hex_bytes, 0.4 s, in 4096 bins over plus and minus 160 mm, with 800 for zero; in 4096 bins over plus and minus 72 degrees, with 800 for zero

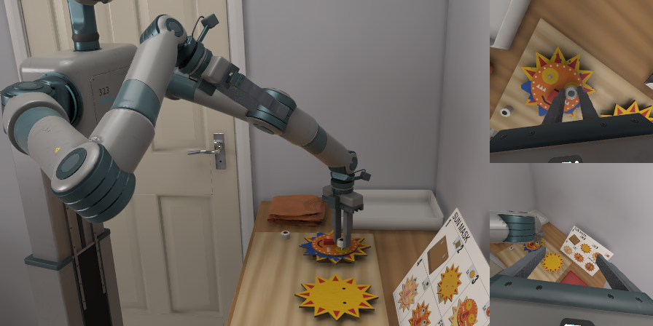R 30 272 1115, 74 63 26, 41 -12 -90, 128. L 256 793 1496, 0 100 0, 56 0 -83, 31. Base. Camera 861, -2 33 94, 100 5 0

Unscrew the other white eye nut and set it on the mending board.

8008008008008008000007E88017FE800800800CFB800800800
